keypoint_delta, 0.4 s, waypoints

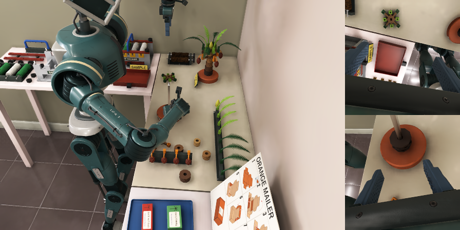R 4 849 984, -14 71 69, 98 -1 21, 68. L -20 611 1382, 0 100 0, -7 0 -100, 110. Base. Camera 1823, 0 66 75, 100 0 0

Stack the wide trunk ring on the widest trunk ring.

R501480341544499528548500479 L500500500 B500500500
